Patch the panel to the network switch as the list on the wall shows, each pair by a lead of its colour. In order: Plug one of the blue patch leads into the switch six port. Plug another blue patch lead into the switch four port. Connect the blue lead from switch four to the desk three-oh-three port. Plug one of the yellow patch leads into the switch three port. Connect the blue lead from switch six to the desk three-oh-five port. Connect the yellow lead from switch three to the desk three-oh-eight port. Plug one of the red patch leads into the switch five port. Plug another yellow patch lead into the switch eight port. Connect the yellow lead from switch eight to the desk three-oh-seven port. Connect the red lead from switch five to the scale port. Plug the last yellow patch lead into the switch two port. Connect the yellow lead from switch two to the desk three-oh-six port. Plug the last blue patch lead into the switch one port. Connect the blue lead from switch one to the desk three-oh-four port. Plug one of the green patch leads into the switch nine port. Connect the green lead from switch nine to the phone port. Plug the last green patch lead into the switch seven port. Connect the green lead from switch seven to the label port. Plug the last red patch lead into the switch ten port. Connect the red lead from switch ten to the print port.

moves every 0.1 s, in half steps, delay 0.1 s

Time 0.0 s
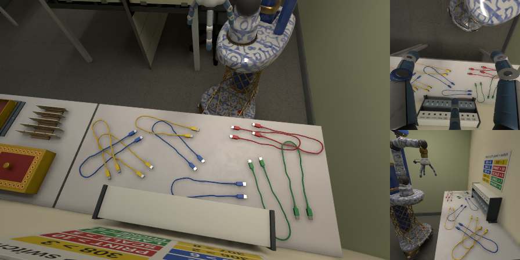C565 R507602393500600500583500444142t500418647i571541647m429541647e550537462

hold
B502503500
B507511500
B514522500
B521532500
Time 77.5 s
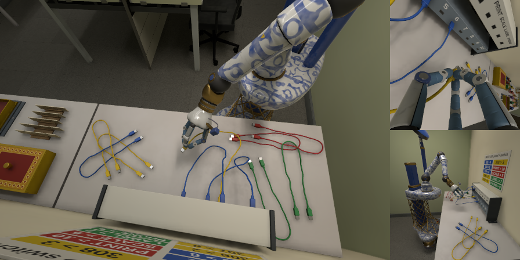C565 R484654308456564438411461523006t500487645i504502644m487509645e568555354

R493448418492450503500t499514492i493495496e457510495
R491468420493456502500e457528475
R491494425493466502500
R492518434494476500500t499514492i494496496m515485488
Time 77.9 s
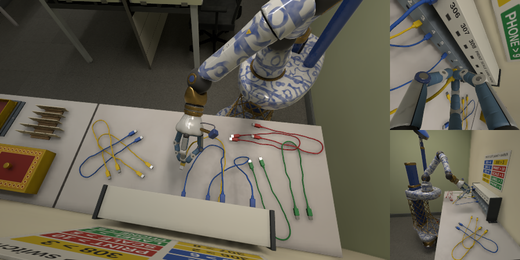C565 R483642290481560422409460492005t500487645i503501644m487509645e559557354

R492524448496484499500t499514492i495496496
R495520465497492500500t499515492
R497512483497496500500t499513493i497497498m514486489
Rt499510495i500499500m510488492
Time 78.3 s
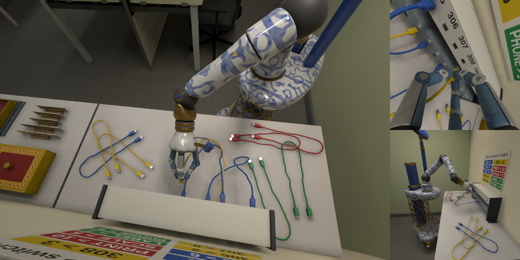C565 R482646278491558419411459481005t500487645i503501644m487508645e553565348

Rt499510495
Rt499511494m511487492
Rt499511494i499499499
R501500499
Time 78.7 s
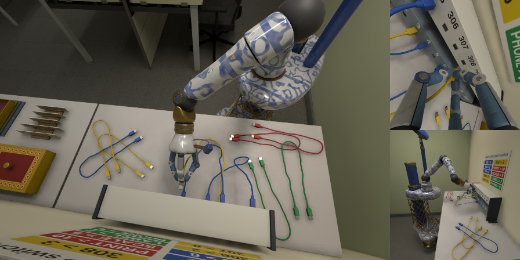C565 R482647278492557418411459480006t500487645i504502645m487508645e552565347

R498500490500502500500
R497498480500506500500
R497498477
R498498479501504501500
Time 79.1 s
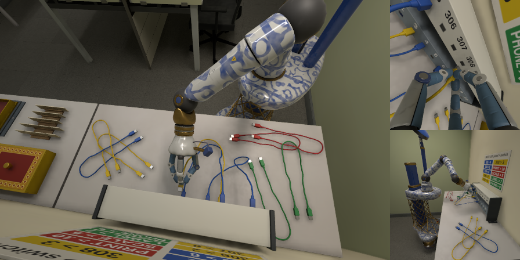C565 R481647275490557419410459482006t500487645i504502644m487509645e552566347

R497500483
R497500483
hold
R498500496t499512493i497498499m512486490
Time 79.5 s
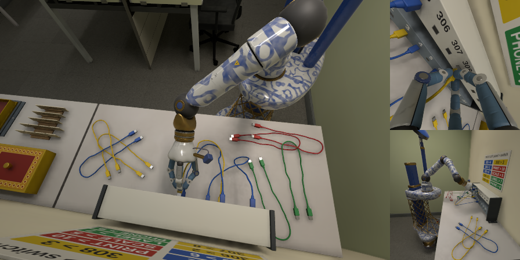C565 R480646271489558419410459483007t500486645i505502644m487508645e553567345

Rt499514492i496498498m514485489
Rt499515492i494497497m516484488
Rt499517491i492496496m517483487
R500502494t499524484i482490487m527478476
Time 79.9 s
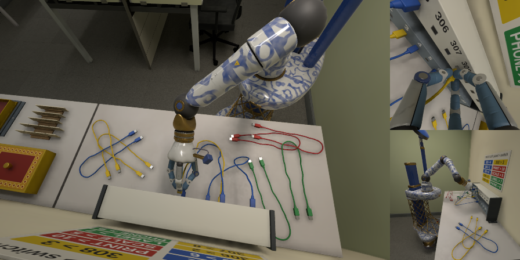C565 R480646271489558419410459483006t500486645i504501644m487508645e553567345

R498502490t499528481i479488483m530477472
R497506486t499528481i479488483m530477471
R498508482t499527481
R497510480500500500500t499527481i480489484
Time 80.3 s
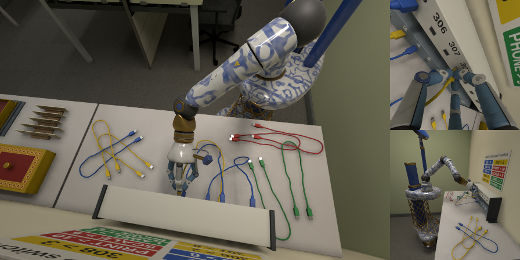C565 R480646270489557419410459484005t500487644i503501644m487508645e552568345

R495514476t499527482i481489485
R497512477t500524485i473486474m531482475
R498510482
hold
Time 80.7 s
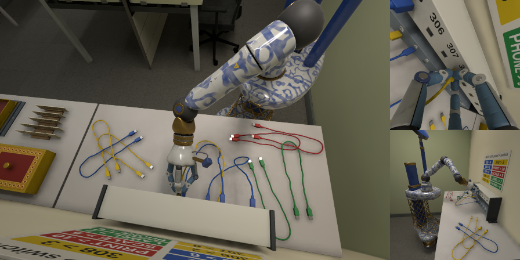C565 R480646269489557419410459484004t500487644i503500643m487507645e552569344

hold
R498510487
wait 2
R498506493t500515492i482491486m520488487e504508493
R500502497t500503499i497498498m504498498
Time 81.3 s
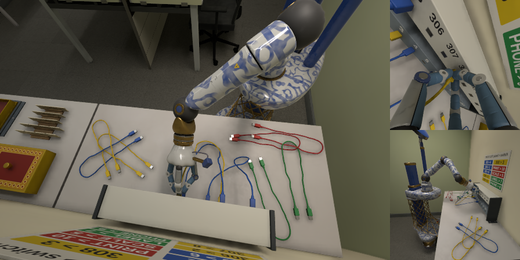C565 R480646268488557419410459484004t500487644i503500643m487508645e552569344

R500502497t500499500i501500500m499500500
R500502497t500499500i502501500m499500500
R502500504t500499499i503501500m499500499
R502500513t500498499i503502500m499501499
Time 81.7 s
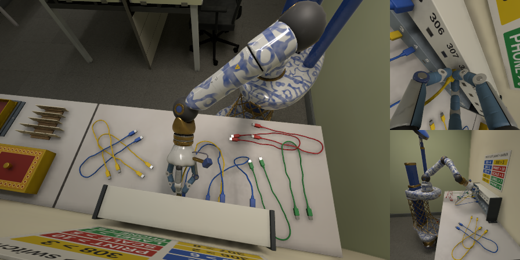C565 R480646269489557419410459484008t500485645i504501643m485509645e553569344

R502498518
R503496517m499500500
R503498511t500499501i505503502m499500501
Rt500499502i509506503
